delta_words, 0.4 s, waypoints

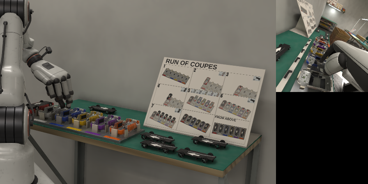R -271 435 1715, 26 96 7, 77 -16 -62, 0, tips 21 51 176, 22 82 178, 9 63 101, -14 57 89, -31 57 81. Base. Camera 497, 1 21 98, 100 -5 0

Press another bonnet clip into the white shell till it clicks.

R left 2 up 8 away 39 tipaway 2 ccw 2 tipleft 2 open 3t500498500i500502500m500500504r500500504l501499502 B500500500
